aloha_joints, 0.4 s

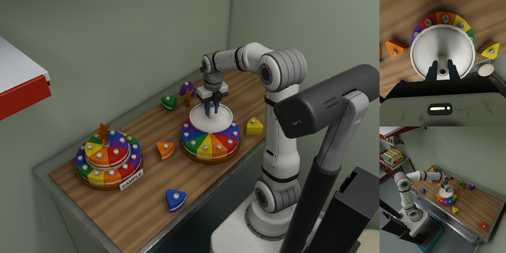R joints 20 8 114 0 58 0, 460 -149 1081, 0 0 -100, -34 -94 0, 25. Torso joints 511. Base. Camera -180 646 1941, 51 -53 -68, -72 -69 0
[0.355, 0.145, 1.993, -0.004, 1.005, -0.008, 0.23, 0.511, 0.000, 0.000, 0.000]

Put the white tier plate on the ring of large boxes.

[0.355, 0.154, 2.005, -0.004, 0.984, -0.008, 0.19, 0.511, 0.000, 0.000, 0.000]
